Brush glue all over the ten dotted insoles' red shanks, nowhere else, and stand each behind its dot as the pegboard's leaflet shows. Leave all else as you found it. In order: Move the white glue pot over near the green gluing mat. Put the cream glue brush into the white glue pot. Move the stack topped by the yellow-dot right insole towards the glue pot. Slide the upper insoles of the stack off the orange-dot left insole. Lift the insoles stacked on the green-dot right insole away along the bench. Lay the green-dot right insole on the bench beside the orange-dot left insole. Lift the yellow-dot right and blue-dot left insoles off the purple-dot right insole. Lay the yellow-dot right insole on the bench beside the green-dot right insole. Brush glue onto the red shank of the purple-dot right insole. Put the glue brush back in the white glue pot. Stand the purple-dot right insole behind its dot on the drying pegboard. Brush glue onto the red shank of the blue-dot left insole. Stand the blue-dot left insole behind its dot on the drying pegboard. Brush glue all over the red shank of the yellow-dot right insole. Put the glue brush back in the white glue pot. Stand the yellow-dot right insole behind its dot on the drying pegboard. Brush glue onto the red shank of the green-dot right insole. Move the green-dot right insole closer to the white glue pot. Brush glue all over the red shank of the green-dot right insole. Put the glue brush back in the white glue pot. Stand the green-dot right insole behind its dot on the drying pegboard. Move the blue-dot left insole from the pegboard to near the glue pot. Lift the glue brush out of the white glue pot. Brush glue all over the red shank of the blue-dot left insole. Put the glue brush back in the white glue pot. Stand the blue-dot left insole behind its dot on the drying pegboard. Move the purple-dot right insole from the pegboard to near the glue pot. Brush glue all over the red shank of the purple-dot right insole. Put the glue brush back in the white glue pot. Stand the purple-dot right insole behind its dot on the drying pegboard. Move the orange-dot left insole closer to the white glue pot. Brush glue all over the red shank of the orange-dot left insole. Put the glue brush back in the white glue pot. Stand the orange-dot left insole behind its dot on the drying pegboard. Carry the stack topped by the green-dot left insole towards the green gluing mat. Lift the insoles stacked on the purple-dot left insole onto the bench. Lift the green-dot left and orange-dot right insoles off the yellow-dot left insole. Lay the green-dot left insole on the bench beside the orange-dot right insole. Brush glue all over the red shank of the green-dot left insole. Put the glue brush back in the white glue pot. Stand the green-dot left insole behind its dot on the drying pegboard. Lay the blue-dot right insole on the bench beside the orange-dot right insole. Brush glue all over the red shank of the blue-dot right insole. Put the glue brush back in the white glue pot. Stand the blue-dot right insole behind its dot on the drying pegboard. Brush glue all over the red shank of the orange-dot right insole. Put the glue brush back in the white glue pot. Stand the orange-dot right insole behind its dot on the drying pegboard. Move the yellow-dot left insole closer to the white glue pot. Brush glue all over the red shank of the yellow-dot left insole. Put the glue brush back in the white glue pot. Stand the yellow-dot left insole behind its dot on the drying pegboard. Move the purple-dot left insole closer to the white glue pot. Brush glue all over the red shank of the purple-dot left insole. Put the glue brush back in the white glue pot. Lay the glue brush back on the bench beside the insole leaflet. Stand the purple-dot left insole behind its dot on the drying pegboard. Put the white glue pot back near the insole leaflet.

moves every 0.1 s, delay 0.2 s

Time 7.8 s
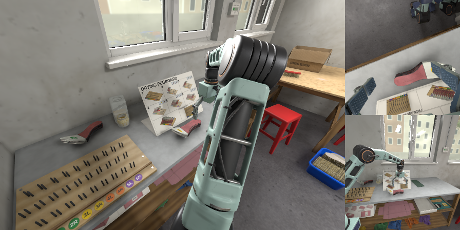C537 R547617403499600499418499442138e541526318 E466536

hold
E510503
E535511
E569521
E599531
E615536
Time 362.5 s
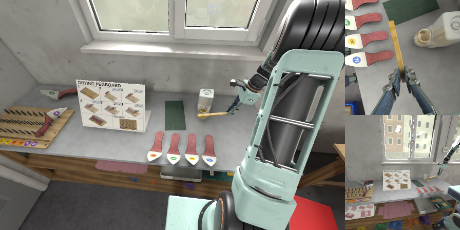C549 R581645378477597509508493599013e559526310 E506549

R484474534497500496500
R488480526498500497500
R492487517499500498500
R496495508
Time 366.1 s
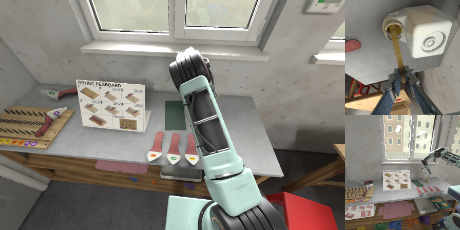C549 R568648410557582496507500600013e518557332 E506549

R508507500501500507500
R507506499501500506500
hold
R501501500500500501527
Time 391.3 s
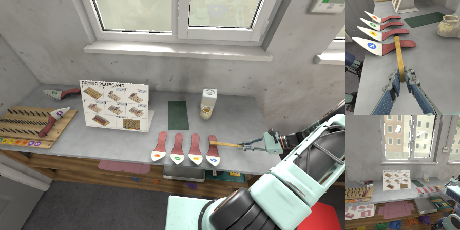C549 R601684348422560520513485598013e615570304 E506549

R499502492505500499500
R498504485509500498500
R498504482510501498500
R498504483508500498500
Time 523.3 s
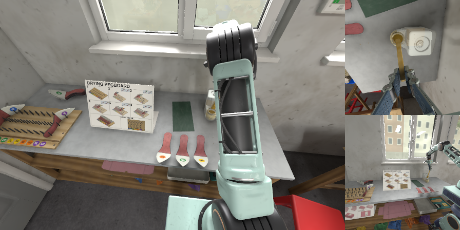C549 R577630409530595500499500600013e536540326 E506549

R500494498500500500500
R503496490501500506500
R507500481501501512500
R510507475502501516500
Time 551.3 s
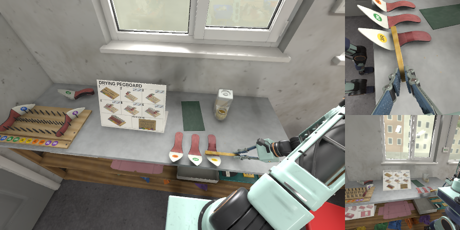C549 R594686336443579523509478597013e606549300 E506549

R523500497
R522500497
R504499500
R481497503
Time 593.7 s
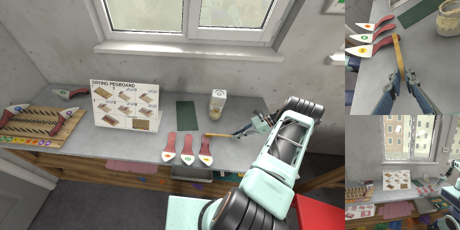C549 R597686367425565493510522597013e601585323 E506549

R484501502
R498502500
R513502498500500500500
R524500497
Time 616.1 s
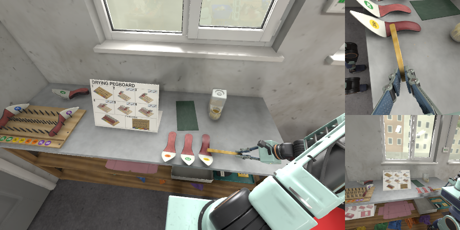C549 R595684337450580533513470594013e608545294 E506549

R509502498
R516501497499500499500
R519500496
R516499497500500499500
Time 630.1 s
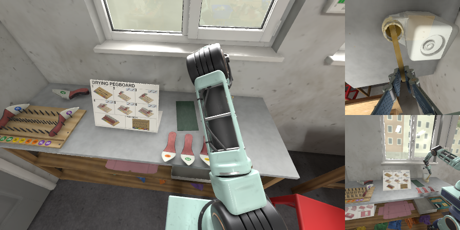C549 R590650411552585503495500600013e529553333 E506549

hold
R501501500500500501519
hold
hold
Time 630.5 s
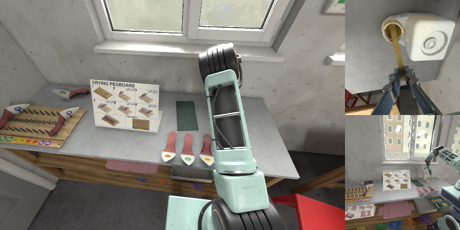C549 R593653411544590502495500600013e535553334 E506549

hold
hold
hold
hold
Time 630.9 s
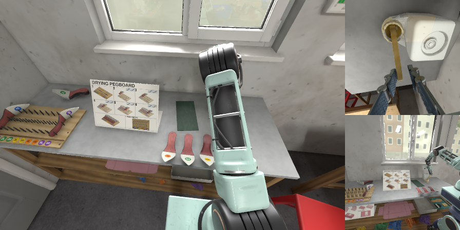C549 R593653411544590502495500600032e535553334 E506549

hold
R499499500
R497493500
R493487498500499501496
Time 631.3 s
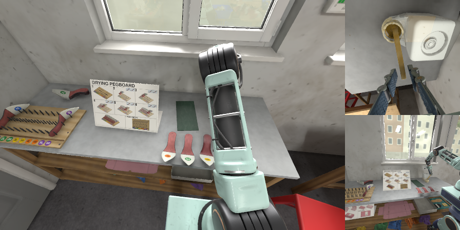C549 R593653411544590502495500600032e535553334 E506549

R489487488502498507500
R486493474504496513500
R487505460506493520500
R487517451508490526500
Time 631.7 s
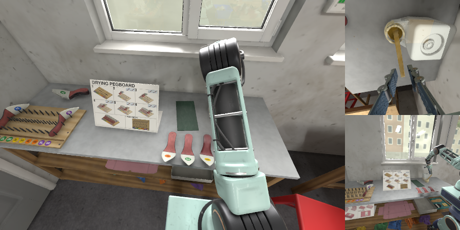C549 R591649409540592504494498600028e536547330 E506549

R487521447509490528500e558464460
R487519449510490527500e555478465
R487518451510490526500e553490471
R489518452510491525500e557500474
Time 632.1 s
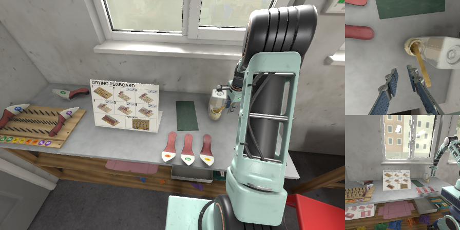C549 R585654389505598518484483597028e553528315 E506549

R490519452510491525500e564509474
R489520450511491526500e569520474
R488520448512491527500e570531475
R488520447513490528500
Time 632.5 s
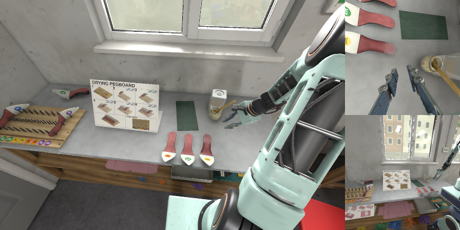C549 R580662367467590529481463591028e578527303 E506549

R488519446514491528500
R487520445514491528500
R488519447514492527500
R488519448513493525500
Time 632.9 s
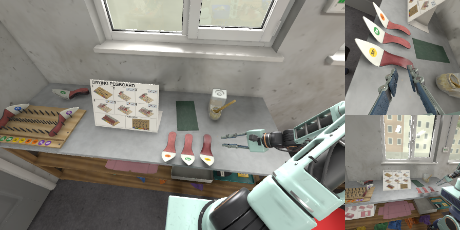C549 R575670344431562537489440580028e607544292 E506549

R491515457511494520500
R493510471507496514500
R496506484504497508500
hold
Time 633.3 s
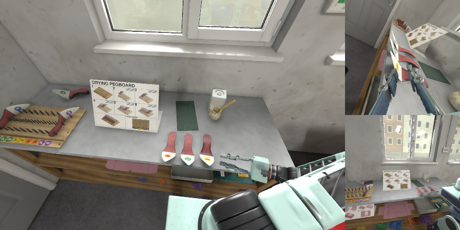C549 R570677323411525538507425566028e626573282 E506549

hold
hold
hold
hold
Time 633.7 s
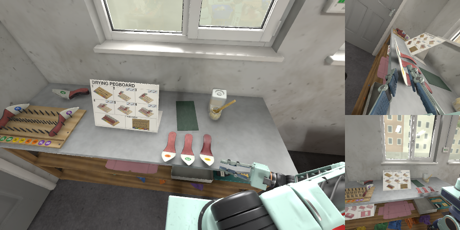C549 R570678318408517536511423563028e629580280 E506549

hold
R500500501
hold
hold
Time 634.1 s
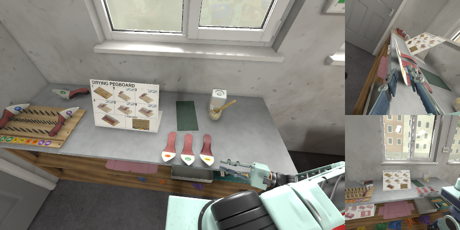C549 R570678319408517536511423563028e628579280 E506549

hold
R493505502500500500497
R486510505500501500497
R480511508
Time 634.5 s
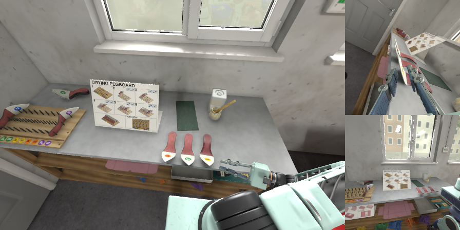C549 R570678319408517536511423563028e628579280 E506549

R478509509
R479506509
R483504507
R490502504
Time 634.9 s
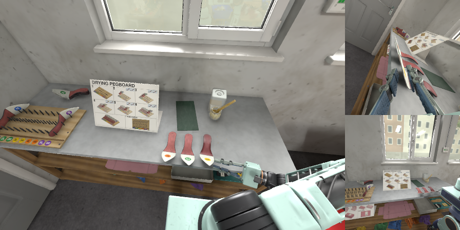C549 R562683322409517537511423563025e628584282 E506549

hold
hold
R500500500500500500475
R500500500
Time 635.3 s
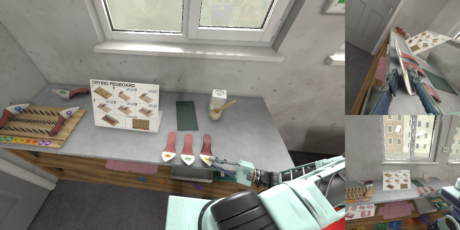C549 R557684324409517537511424563025e628585284 E506549

hold
hold
hold
hold
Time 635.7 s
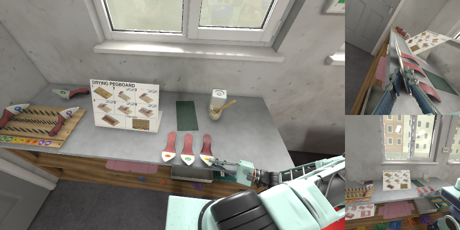C549 R557684324409517537511424563011e628585284 E506549

hold
hold
R500490500
R500478500
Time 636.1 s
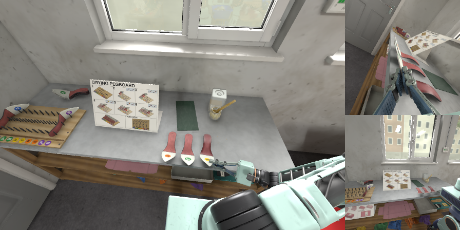C549 R557684324409517537511423563003e628585284 E506549

R500462500
R500448500
R499440499
R499442499
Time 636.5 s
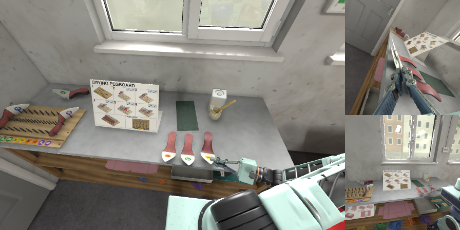C549 R557677324409518537511424564003e627575283 E506549

R499455500
R500471501
R500486501
R500496500
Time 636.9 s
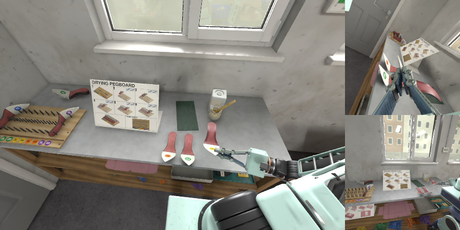C549 R557651323409519537510424564003e619552279 E506549

hold
hold
hold
B500501500
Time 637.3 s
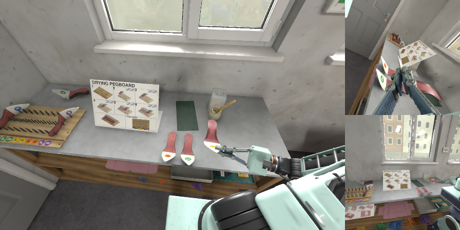C549 R557647323409517537511424563003e618549278 E506549

B500503500
B500506500
B500508500
B500510500
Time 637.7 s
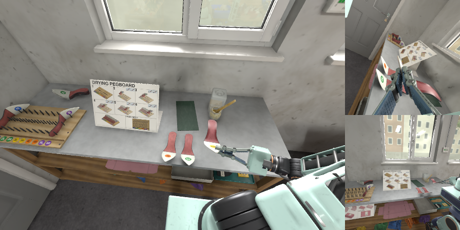C549 R557647323409517537511424563003e618550278 E506549

B500512500
B500514500
B500516500
B499518500
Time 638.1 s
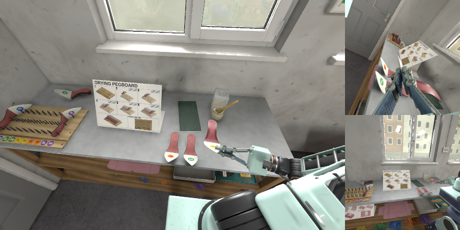C549 R557647323409517537511424563003e617550278 E506549

B499520500
B500522500
B500523500
B500525500
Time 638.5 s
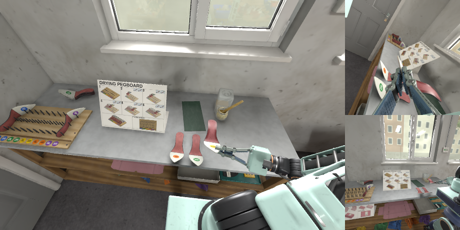C549 R557648323409517537511424563003e617550278 E506549

B500527500
B500529500
B499530500
B499531500
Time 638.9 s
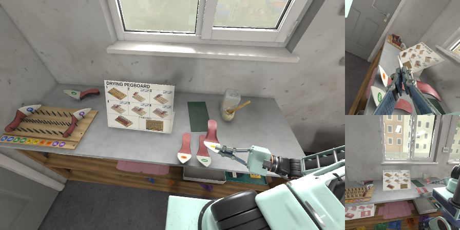C549 R557647324409517537511424563003e618550278 E506549

B499533500
B500534500
B500536500
B500537501
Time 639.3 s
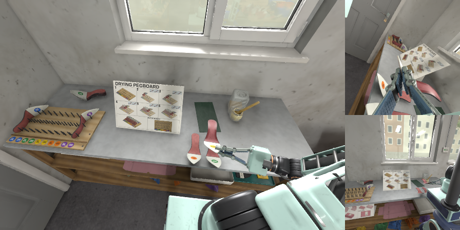C549 R557647323409517537511424563003e618550278 E506549

B499537501
B499538500
B500538500
B500539500
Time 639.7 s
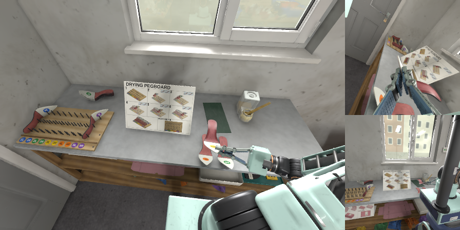C549 R557647323409517537511424563003e618550278 E506549

B499539500
B499540500
B500540500
B500540500
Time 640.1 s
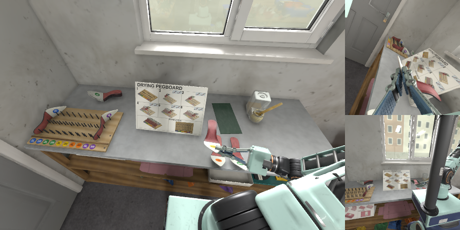C549 R557648323409517537511424563003e618550278 E506549

B500540500
B499540500
B499539500
B499539500
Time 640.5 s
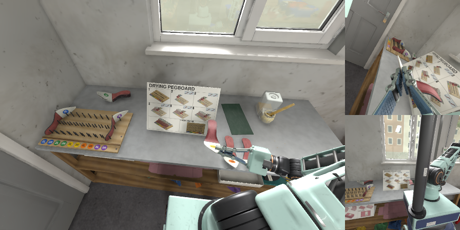C549 R557647323409517537511424563003e618550278 E506549

B500538500
B500537500
B500536500
B499536500
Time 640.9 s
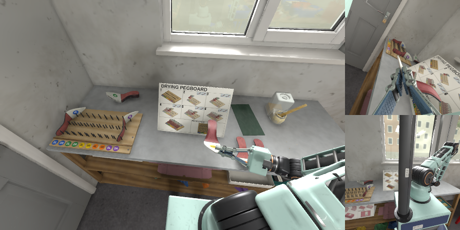C549 R557647323409517537511424563003e618550278 E506549

B499535500
B500534500
B500532501
B500531501
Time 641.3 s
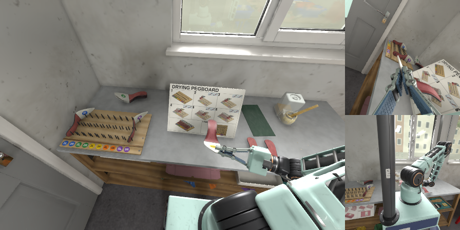C549 R557647323409517537511424563003e618550278 E506549

B499530500
B499528500
B500526500
B500525500
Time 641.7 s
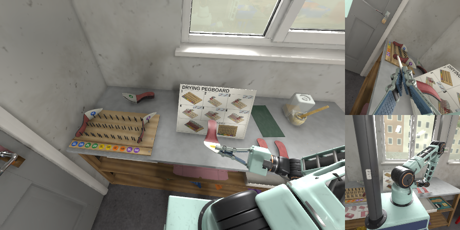C549 R557647323409517537511424563003e618550278 E506549

B500523500
B500521500
B500519500
B499517500
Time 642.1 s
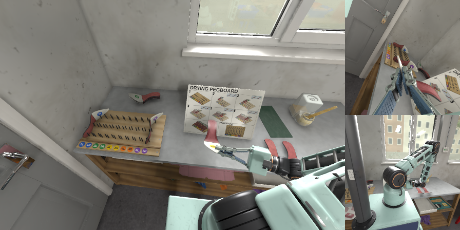C549 R557647323409517537511424563003e618550278 E506549

B499516500
B500514500
B500511500
B500508500
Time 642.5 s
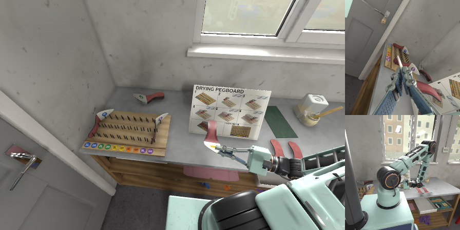C549 R557647324409517537511424563003e618550278 E506549

B500507500
B500505500
hold
hold
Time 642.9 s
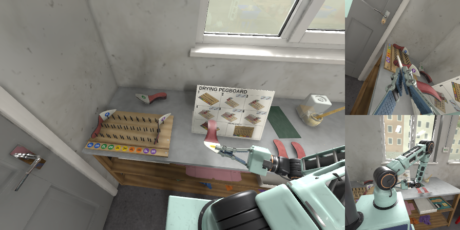C549 R557647324409517537511424563003e618550278 E506549

hold
hold
hold
R497495503502496497500
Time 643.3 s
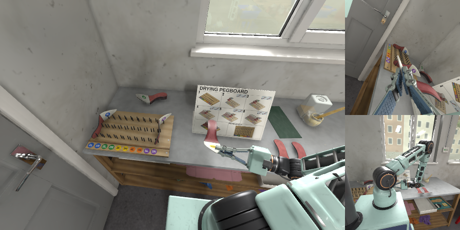C549 R557647323409517537511424563003e618550278 E506549

R492490506505491494500
R487486511509485491500
R485484516513479488500
R485486520516476487500
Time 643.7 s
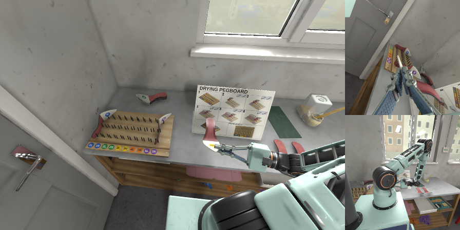C549 R555645325407520531504421561003e615546280 E506549

R484490522517475487500
R484493524517476488500
R485495526517476489500
R484497529518475490500
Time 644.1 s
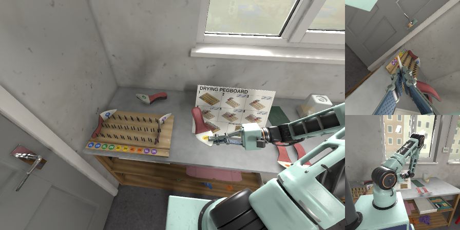C549 R548640333406534504470412537003e604538290 E506549

R483499531518475491500
R480500532518475491500
R478502533518475492500
R477503535518475493500
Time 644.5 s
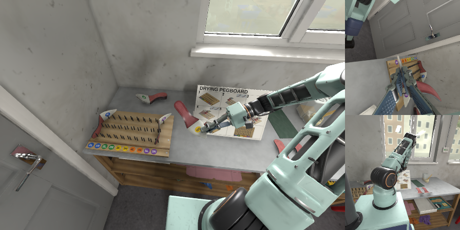C549 R541638345415550480450413497003e595537301 E506549

R475504536518475494500
R471505536518474495500
R469506536519474495500
R466507537519474495500
